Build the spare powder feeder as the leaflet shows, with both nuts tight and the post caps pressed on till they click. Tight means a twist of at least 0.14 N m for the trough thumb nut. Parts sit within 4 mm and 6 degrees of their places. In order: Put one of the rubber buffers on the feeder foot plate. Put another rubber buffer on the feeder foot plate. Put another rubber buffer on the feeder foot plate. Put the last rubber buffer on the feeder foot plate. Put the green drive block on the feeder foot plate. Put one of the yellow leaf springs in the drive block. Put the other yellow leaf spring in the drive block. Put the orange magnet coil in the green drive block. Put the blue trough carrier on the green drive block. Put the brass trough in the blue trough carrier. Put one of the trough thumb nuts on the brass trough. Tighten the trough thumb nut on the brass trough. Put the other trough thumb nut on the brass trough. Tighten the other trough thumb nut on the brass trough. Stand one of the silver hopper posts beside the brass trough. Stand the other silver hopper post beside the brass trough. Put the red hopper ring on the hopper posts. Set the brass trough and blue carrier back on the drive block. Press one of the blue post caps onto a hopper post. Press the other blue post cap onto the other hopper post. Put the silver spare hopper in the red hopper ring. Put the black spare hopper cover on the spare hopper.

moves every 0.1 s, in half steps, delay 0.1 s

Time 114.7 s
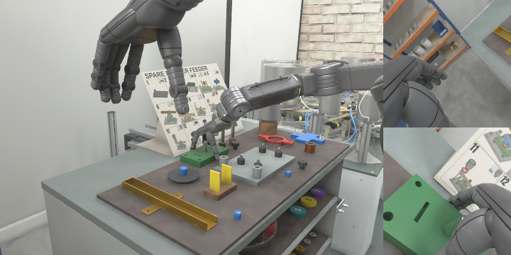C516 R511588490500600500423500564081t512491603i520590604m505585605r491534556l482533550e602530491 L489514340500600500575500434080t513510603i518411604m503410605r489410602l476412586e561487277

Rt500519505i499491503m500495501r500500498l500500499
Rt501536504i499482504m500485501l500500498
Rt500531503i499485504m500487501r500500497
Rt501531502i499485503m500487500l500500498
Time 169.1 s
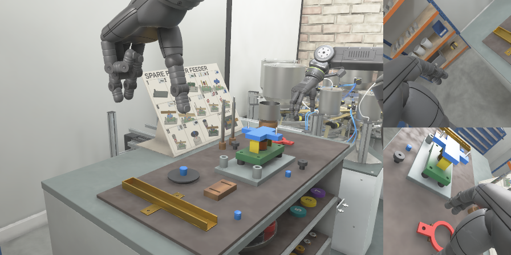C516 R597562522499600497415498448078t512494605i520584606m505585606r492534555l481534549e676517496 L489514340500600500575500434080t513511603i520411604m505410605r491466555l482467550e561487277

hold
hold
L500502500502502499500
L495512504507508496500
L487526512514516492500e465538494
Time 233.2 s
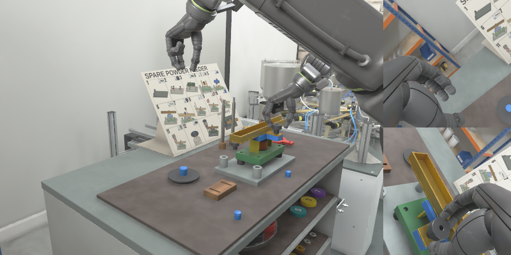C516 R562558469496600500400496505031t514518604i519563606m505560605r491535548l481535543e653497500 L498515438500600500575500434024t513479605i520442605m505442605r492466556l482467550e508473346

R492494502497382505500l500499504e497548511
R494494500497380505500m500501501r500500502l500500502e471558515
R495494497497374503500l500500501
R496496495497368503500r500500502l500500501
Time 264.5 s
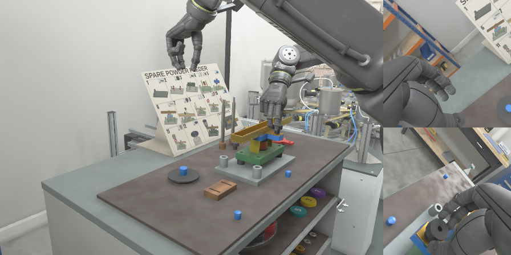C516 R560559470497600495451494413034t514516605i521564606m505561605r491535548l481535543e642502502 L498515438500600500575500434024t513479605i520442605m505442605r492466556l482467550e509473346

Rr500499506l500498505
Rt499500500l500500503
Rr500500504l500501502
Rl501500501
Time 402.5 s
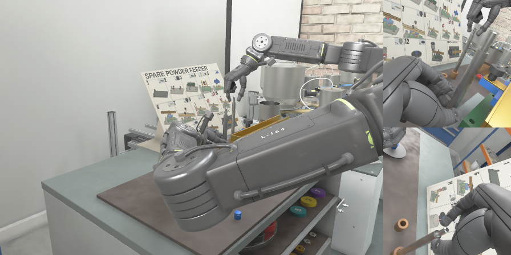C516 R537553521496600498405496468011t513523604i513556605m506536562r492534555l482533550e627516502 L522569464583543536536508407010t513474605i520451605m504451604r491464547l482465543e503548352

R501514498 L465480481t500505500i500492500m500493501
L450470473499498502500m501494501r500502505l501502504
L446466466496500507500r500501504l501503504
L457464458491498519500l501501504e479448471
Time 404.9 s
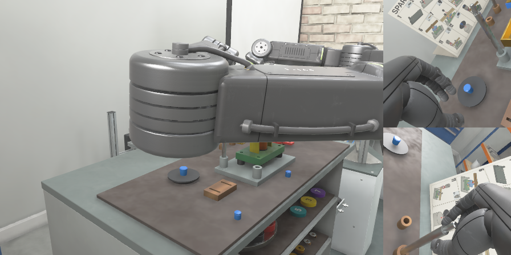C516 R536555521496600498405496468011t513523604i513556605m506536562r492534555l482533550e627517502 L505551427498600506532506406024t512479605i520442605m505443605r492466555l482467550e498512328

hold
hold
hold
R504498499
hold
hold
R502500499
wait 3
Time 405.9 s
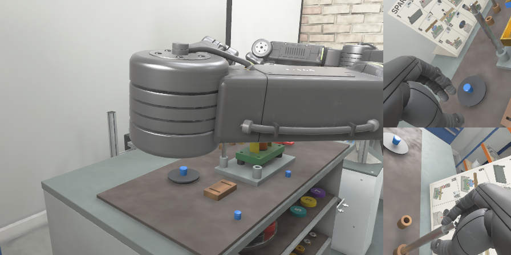C516 R537556521496600498405496468011t513523604i513556605m506536562r492534555l482533550e627517502 L505551427498600506532506406024t512479605i520442605m505443605r492466555l482467550e498512328

Rt500501500
R503498495t500506499i500495499m500500499r500500499l500500499
Rt500502500i500499500m499500500r499500500l500500501
Rt500502500i500499500r499500500l500500501
R501500498t501505499i501495499m500500498r500500499l500500499
Rt500499500i499500500m501500500r501500500l500500499
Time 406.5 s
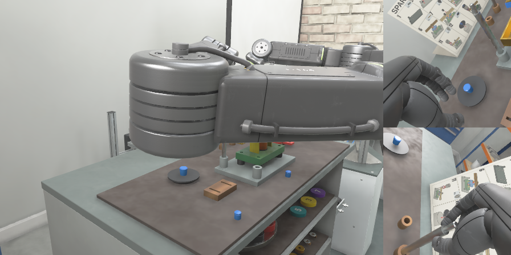C516 R537555521496600499405496468007t513526604i513554605m505536562r491534555l482533550e628517502 L505551427498600506532506406024t512479605i520442605m505443605r492466555l482467550e498512328

Rt500504499i500496499m500500499r500500499
Rt499497501i499502501m500500501r500500501l500500501
Rt500495501i500504501
hold
Ri500503500
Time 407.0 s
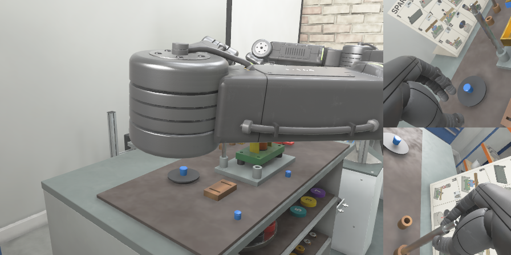C516 R537556521496600498405496468008t513525604i513554605m505536562r492534555l482533550e627517502 L505551427498600506532506406024t512479605i520442605m505443605r492466555l482467550e498512328

hold
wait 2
R501492498
R501488498
hold
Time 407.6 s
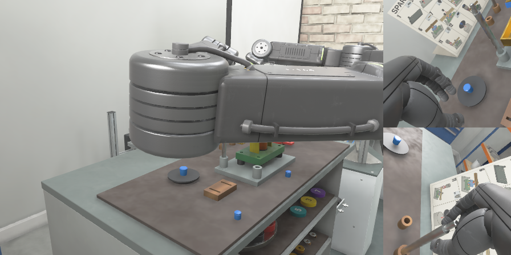C516 R537555521496600498405496468011t513523605i513556605m505536562r492534556l482533550e627517502 L505551427498600506532506406024t512479605i520442605m505443605r492466555l482467550e498512328

hold
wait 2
R504498499
R504498501
hold
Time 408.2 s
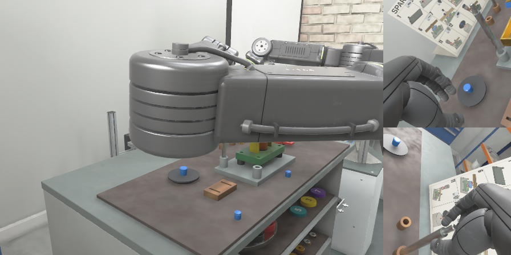C516 R537554521496600499405496468011t513523605i513556605m505536562r492534556l482533550e627517502 L505551427498600506532506406024t512479605i520442605m505443605r492466555l482467550e498512328

hold
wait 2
Rt500506500i500496500
R501500498
Rt500506500i500495500
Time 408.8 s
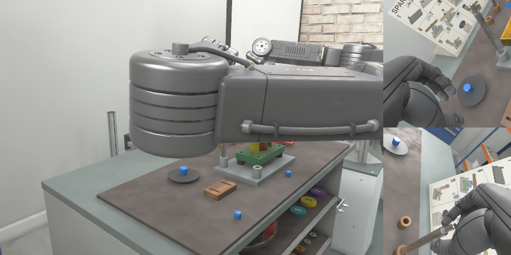C516 R537554521496600498405496468008t513525605i513554605m505536562r492534556l482533550e628517502 L505551427498600506532506406024t512479605i520442605m505443605r492466555l482467550e498512328

Rt499505500i500495500
Rt499505500i500495500
Rt500502499i500498499
Rt501506498i501494498m500500499r500500499l501500499
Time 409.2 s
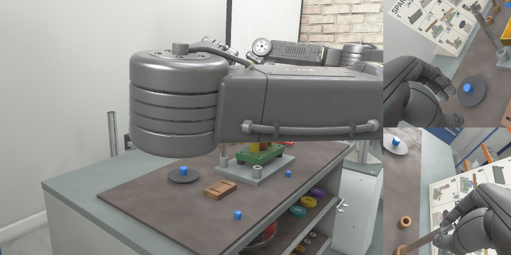C516 R537554521496600498405496468002t512529605i513551606m505536562r492534556l482533550e627517502 L505551427498600506532506406024t512479605i520442605m505443605r492466555l482467550e498512328

Rt501509496i501491496m500500497r500500497l501500498
Rt501509497
Rt501509497i502491497m500500497l501500498
Rt501506498i501494498m500500497r500500498l501500498
Rt501505499i501496499r500500498l500500498
Ri500496499m500500498
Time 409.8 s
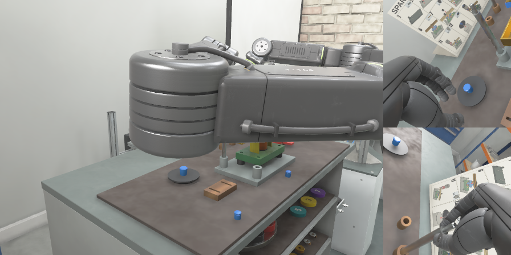C516 R537555521496600499405496468001t513530604i513550605m506537557r492534552l483533547e627517502 L505551427498600506532506406024t512479605i520442605m505443605r492466555l482467550e498512328

Rt500505499r500501499l500501499
hold
hold
R501496498
R501494498
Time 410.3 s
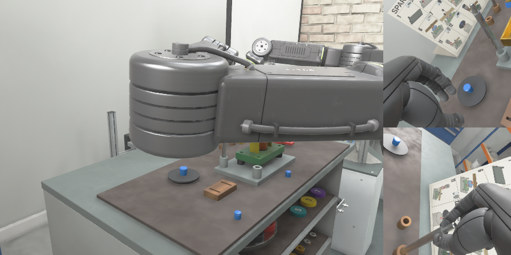C516 R537555521496600498405496468002t513530605i513551605m506537556r492535551l482534546e627517502 L505551427498600506532506406024t512479605i520442605m505443605r492466555l482467550e498512328

R501490498
R502486499
R502482499
R501482498
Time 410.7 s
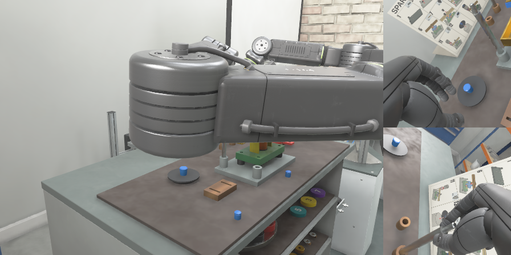C516 R537553521496600499405496468002t513530605i513551605m506537556r492535551l482534546e627516502 L505551427498600506532506406024t512479605i520442605m505443605r492466555l482467550e498512328

R501486498
hold
Rt501506498i501494498
Rt501507498i501493498r500501499
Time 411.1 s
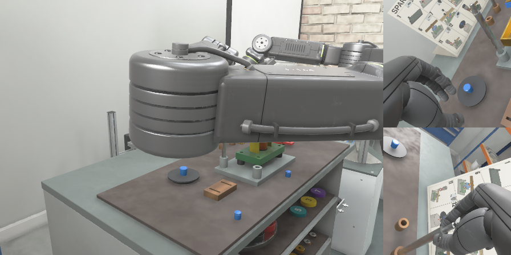C516 R537552521496600498405496468001t513530605i513551605m506537556r492535551l482534546e627516502 L505551427498600506532506406024t512479605i520442605m505443605r492466555l482467550e498512328

Rt501508498i501492498m500500499r500501498l500501499
Rt501509497i501491497m500501498
R503494497r499500498l500500498
R503488497m500501498r499501498l500500498
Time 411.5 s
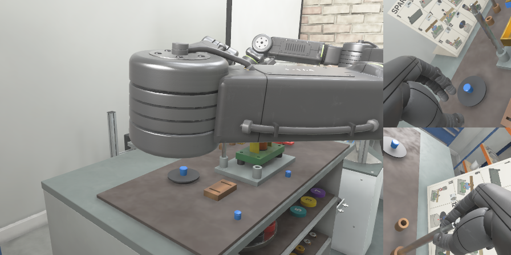C516 R537552521496600498405496468001t513530604i513550605m506538555r492535549l482535545e627516502 L505551427498600506532506406024t512479605i520442605m505443605r492466555l482467550e498512328

R503480497
R502476499
R501466498
R501456498
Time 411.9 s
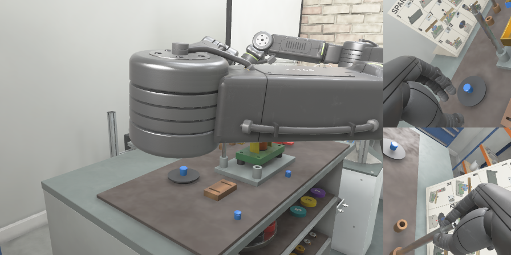C516 R537548521496600498405496468002t513530604i513550605m506538553r491536547l482535543e627515502 L505551427498600506532506406024t512479605i520442605m505443605r492466555l482467550e498512328

R502440493e491468496
R503424489e491460496
R505412482e493456496
R504404472e494454493
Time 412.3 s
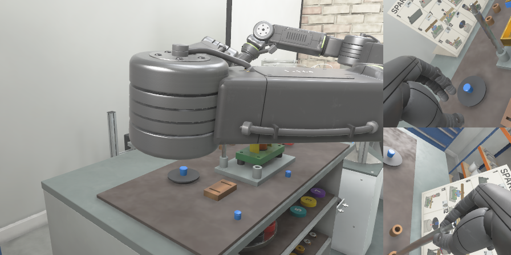C516 R537537520496600499405496468002t513530604i513550605m506538553r491536547l482535543e627509501 L505551427498600506532506406024t512479605i520442605m505443605r492466555l482467550e498512328

R505406461
R507410452e502452493
R508422441e511454495 L502498499
R510436433e515458496
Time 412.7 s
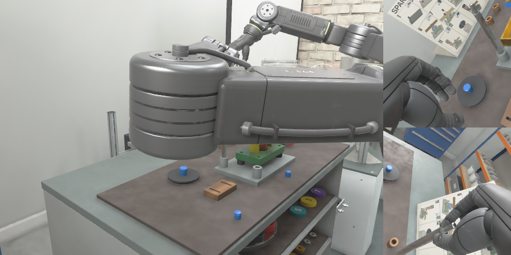C516 R537523513496600499405496468002t513530604i513550605m506538553r491536547l482535543e628501501 L505551427498600506532506406024t512479605i520442605m505443605r492466555l482467550e498512328

R511452422
R512468411
R511480403
R512490397
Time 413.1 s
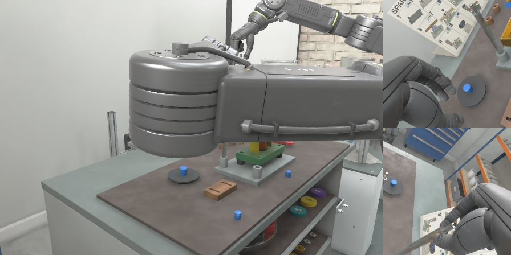C516 R539517500496600499405496468002t513530604i513550605m506538553r491536547l482535543e632497500 L506551427498600506532506406024t512479605i520442605m505443605r492466555l482467550e498512328

R513494394
R514498390e510486497
R513498388e507482496
R513498388e500480494
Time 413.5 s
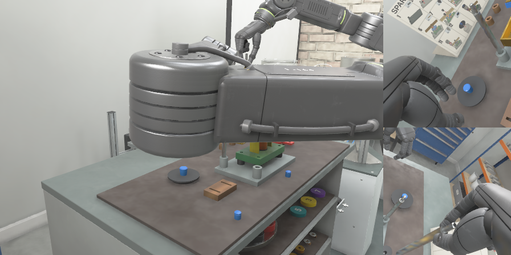C516 R540516483496600499405496468002t513530604i513550605m506538553r491536547l482535543e634495500 L505551427498600506532506406024t512479605i520442605m505443605r492466555l482467550e498512328

R513500388e490486495
R513498388
R512498390
R512498392
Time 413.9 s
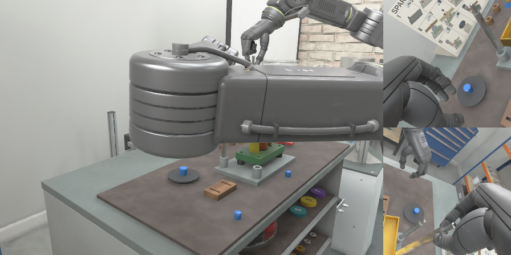C516 R542517464496600499405496468002t513530604i513550605m506538553r491536547l482535543e633492499 L505551427498600506532506406024t512479605i520442605m505443605r492466555l482467550e498512328

R511498401
R512500413
R510508433
R509524452
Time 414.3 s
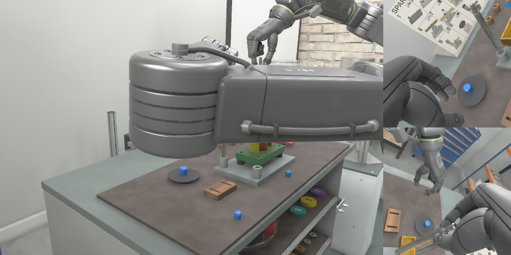C516 R543517450496600499405496468002t513530604i513550605m506538553r491536547l482535543e629489497 L505551427498600506532506406024t512479605i520442605m505443605r492466555l482467550e498512328

R506546471
R504566486
R503576495e498526509
R503578497
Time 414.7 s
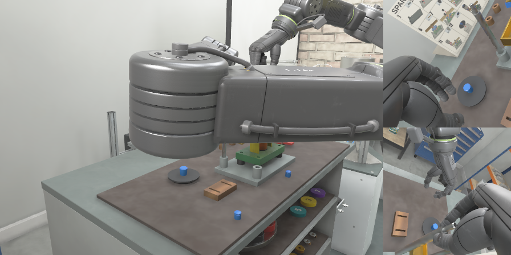C516 R544526446496600499405496468002t513530604i513550605m506538553r491536547l482535543e628492498 L505551427498600506532506406024t512479605i520442605m505443605r492466555l482467550e498512328

R504572499
R504560499
R504546499
R502536499
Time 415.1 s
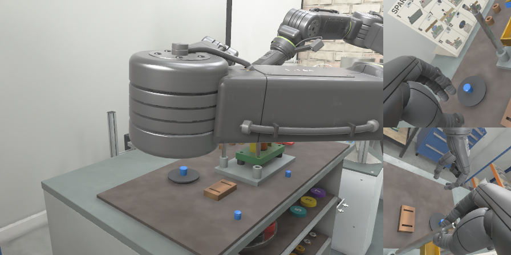C516 R544537446496600498405496468002t513530604i513550605m506538553r491536547l482535543e628496499 L505551427498600506532506406024t512479605i520442605m505443605r492466555l482467550e498512328

R502526499
hold
R503506497
hold
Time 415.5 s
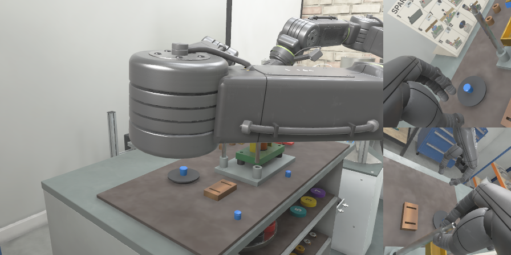C516 R544541446496600498405496468002t513530604i513550605m506538553r491536547l482535543e627498500 L505551427498600506532506406024t512479605i520442605m505443605r492466555l482467550e498512328

hold
hold
R502502499
R502504501
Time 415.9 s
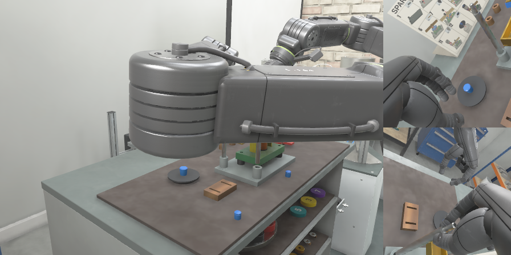C516 R544541446496600498405496468002t513530604i513550605m506538553r491536547l482535543e627498500 L505551427498600506532506406024t512479605i520442605m505443605r492466555l482467550e498512328

R502508501
R502508501
R504510501
R504510501
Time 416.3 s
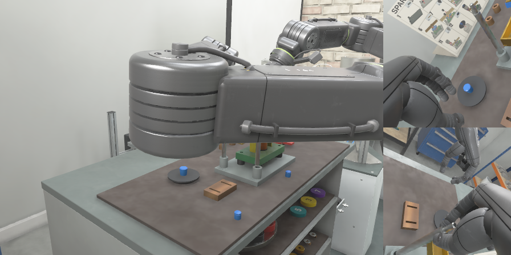C516 R544542446496600498405496468002t513530604i513550605m506538553r491536547l482535543e628499500 L505551427498600506532506406024t512479605i520442605m505443605r492466555l482467550e498512328

R504510499
R502508499
R502508499
R502508499
